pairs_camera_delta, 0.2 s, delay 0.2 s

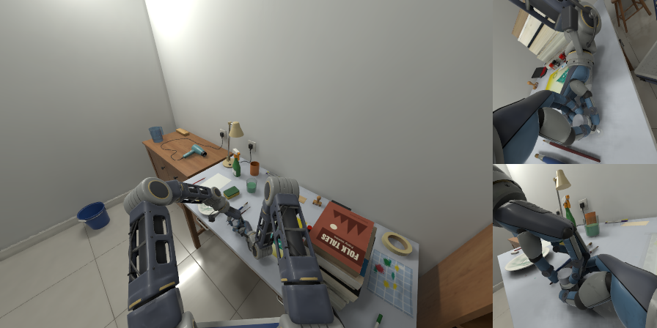R -57 342 889, -83 20 52, 36 -51 78, 22, tips 13 23 104, 20 57 105, 5 57 105, -8 34 54. L -61 322 875, 0 83 55, -100 -3 5, 17, tips 13 -24 104, 20 -53 104, 4 -55 104, -9 -36 47. Camera 795, 0 -83 -56

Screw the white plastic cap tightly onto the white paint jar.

R: position x=+0 y=+0 z=+0 rotation rx=+0.0 ry=+0.0 rz=+0.1 grip=-16 thumb thumb_x=+3 thumb_y=+29 thumb_z=-12 index index_x=-2 index_y=-16 index_z=-5 middle middle_x=-1 middle_y=-16 middle_z=-6 ring ring_x=+0 ring_y=+0 ring_z=-3 | L: position x=+0 y=+3 z=+2 rotation rx=+0.0 ry=-0.1 rz=+0.1 grip=-15 thumb thumb_x=+2 thumb_y=-25 thumb_z=-10 index index_x=-2 index_y=+10 index_z=-4 middle middle_x=+0 middle_y=+13 middle_z=-5 ring ring_x=+0 ring_y=+0 ring_z=+0
